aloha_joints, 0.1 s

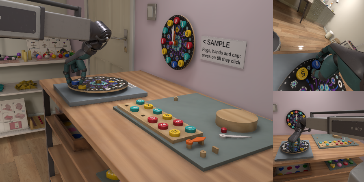R joints -23 82 192 35 -94 -107, 579 340 65, 0 -1 -100, -64 77 0, 37, tips 15 21 122, 24 73 123, 6 72 122, -8 29 67, -17 30 60. Torso joints 705. Base. Camera 137 -738 350, 55 79 -27, 82 -57 2
[-0.406, 1.439, 0.192, 0.614, -1.634, -1.874, 0.40, 0.015, 0.021, 0.122, 0.024, 0.073, 0.123, 0.006, 0.072, 0.122, -0.008, 0.029, 0.067, -0.017, 0.030, 0.060, 0.705, 0.000, 0.000, 0.000]

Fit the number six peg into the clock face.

[-0.407, 1.441, 0.192, 0.614, -1.636, -1.872, 0.40, 0.015, 0.021, 0.122, 0.024, 0.075, 0.123, 0.006, 0.075, 0.122, -0.008, 0.030, 0.073, -0.017, 0.031, 0.067, 0.705, 0.000, 0.000, 0.000]
